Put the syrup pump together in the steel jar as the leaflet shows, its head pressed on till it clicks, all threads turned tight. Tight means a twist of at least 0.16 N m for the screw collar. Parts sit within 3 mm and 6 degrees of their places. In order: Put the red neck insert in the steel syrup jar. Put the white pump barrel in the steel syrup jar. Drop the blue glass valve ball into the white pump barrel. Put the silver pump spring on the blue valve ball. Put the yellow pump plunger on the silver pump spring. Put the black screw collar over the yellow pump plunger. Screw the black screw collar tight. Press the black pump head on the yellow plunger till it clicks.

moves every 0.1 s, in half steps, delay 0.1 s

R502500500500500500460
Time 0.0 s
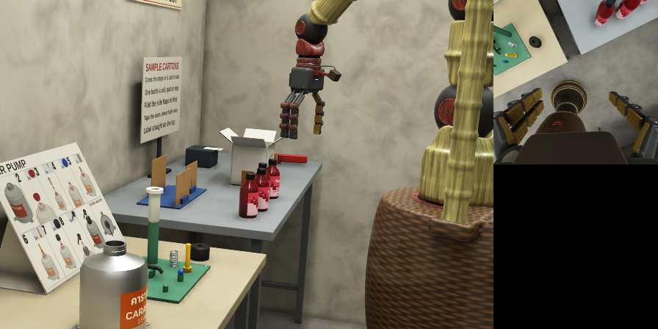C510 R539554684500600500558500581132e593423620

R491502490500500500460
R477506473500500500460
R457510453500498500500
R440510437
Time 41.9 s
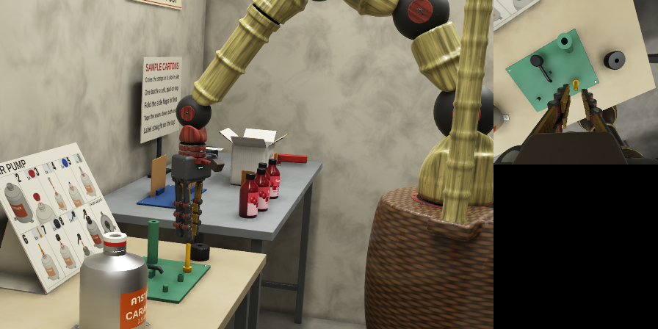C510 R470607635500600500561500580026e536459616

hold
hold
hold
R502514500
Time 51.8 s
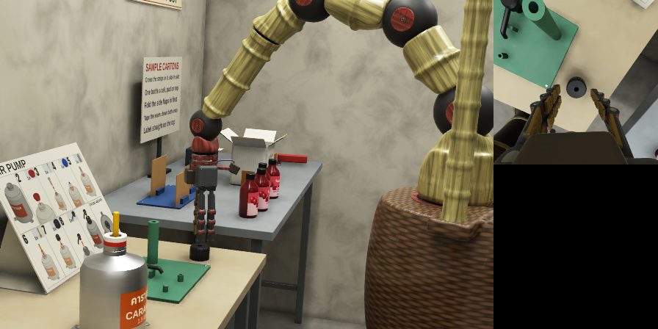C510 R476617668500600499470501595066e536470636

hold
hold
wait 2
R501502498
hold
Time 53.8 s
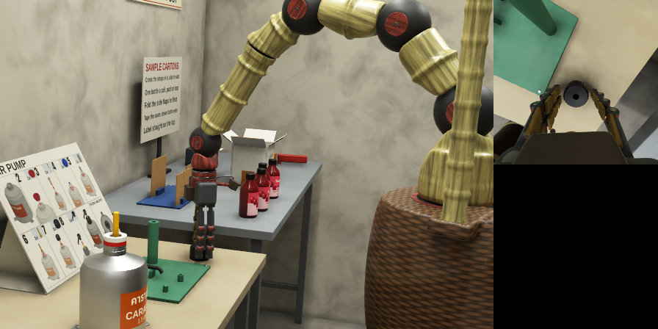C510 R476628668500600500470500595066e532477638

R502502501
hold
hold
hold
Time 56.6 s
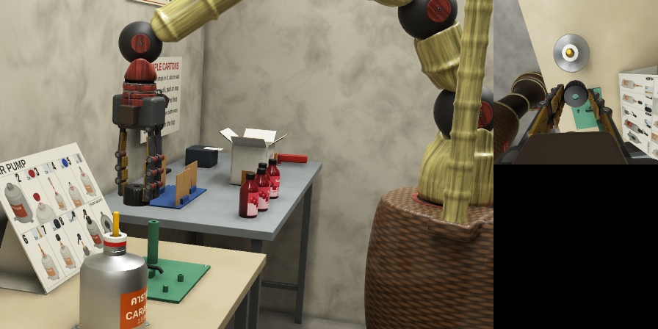C510 R448567563500600500406500533050e538450579

R482490416498472500500
R487506439498474500500
R494524470498484500500
R499536490
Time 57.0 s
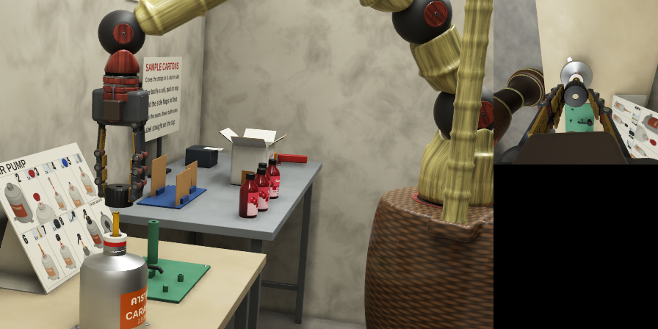C510 R443565547501600500401501514050e535455572

R504540501
R505536503
R503522503
R502508501
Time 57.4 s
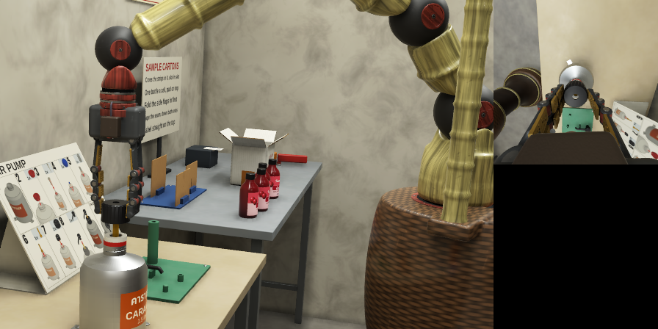C510 R443572547500600499401500513050e533457572

hold
hold
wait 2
R504500501
R505500503
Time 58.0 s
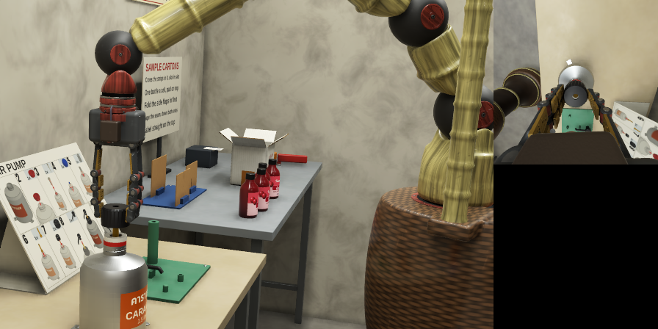C510 R443573547500600499401500513050e533457572

hold
hold
hold
R502508500
R500514502
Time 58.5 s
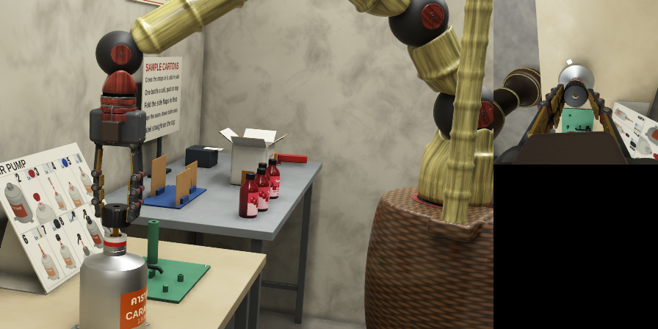C510 R443573547500600499401500513050e533457572

R502520501
R502520501
R502526501
R502528501
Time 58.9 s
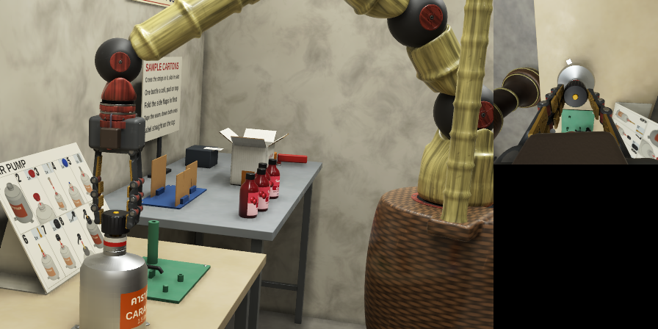C510 R443577547500600499401501513050e532459571

R502528501
R502526500
R502520500
R504514499
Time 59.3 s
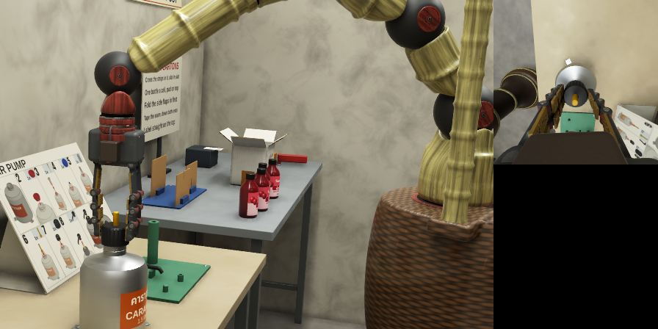C510 R443583547500600499401501513050e530462571

hold
hold
R502506501500526500500
R502506501500556500500
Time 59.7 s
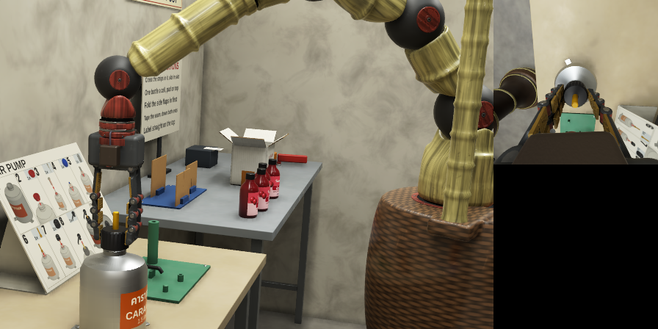C510 R443584547500600500401500513050e529463571

R502506501500586500500
R502506501500608500500
R502506501502618500500
R502506501502620500500
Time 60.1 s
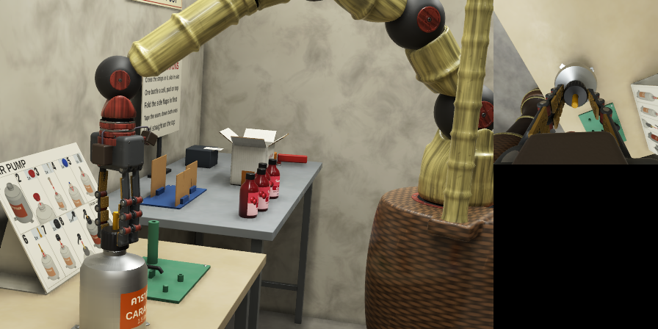C510 R443584547500600499431501572050e530463571

R502506501500620500500
R502506501500622502500
R502506501502622501500
R502506501502620500500
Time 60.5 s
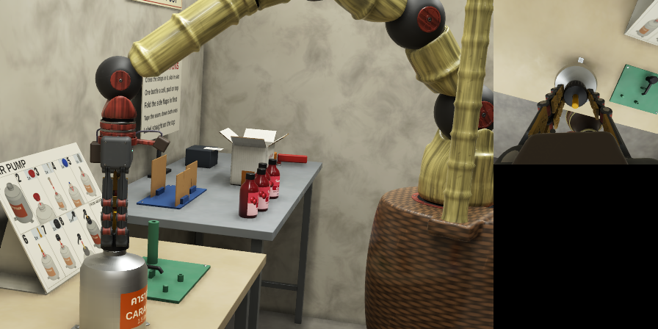C510 R443584547500600499500501600050e530462571

R502506501502620500500
R502506501502620500500
R503506503502620500500
R503508503502620500500
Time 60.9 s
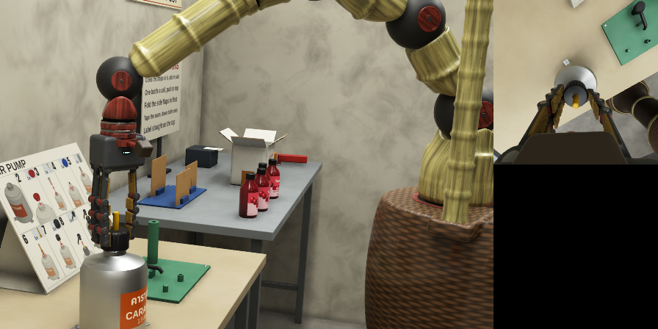C510 R443585547500600499577501564050e530462571

R503508503501620498500
R503508503501622498500
R503508503501622498500
R503506503501616498500
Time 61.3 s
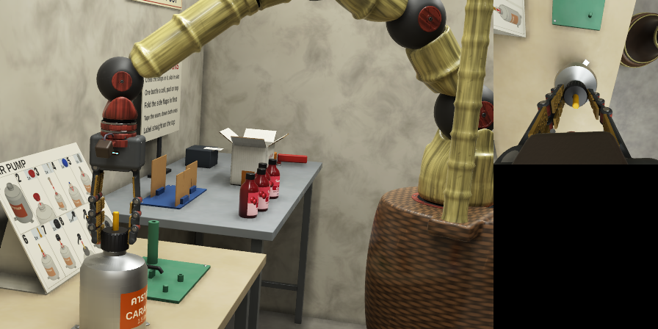C510 R443585547499600500596501472050e530462571

R505506503501598498500
R505506503501576498510
R505506503500542498500
R505506503500516498500
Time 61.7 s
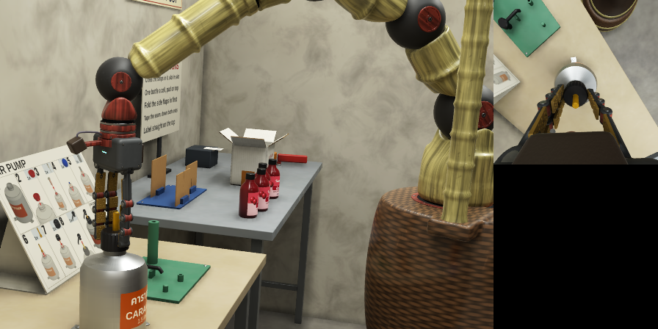C510 R443585547499600500560501420050e530463570

hold
hold
hold
hold
